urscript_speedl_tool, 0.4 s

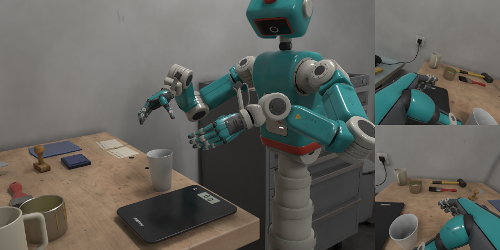R -92 216 937, 9 70 -71, -99 2 -11, 63, tips 10 -10 80, 14 72 81, 3 73 82, -8 73 79, -19 71 66. L 19 210 751, -79 38 49, 51 -6 86, 63, tips 10 8 81, 14 -69 82, 3 -70 83, -8 -70 80, -19 -69 68. Camera 1205, -1 25 97, 100 5 0

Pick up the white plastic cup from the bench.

speedl(in_tool([0.013, 0.001, 0.077, -0.05, -0.13, 0.00]), a=5) # right
rq_move(0) # right
set_thumb([0.000, 0.000, 0.000]) # right
set_index([0.000, 0.000, 0.000]) # right
set_middle([0.000, 0.000, 0.000]) # right
set_ring([0.000, 0.000, 0.000]) # right
set_little([0.000, 0.000, 0.000]) # right
speedl(in_tool([0.013, -0.027, 0.095, -0.12, -0.04, 0.19]), a=5) # left
rq_move(0) # left
set_thumb([0.000, 0.000, 0.000]) # left
set_index([0.000, 0.000, 0.000]) # left
set_middle([0.000, 0.000, 0.000]) # left
set_ring([0.000, 0.000, 0.000]) # left
set_little([0.000, 0.000, 0.000]) # left
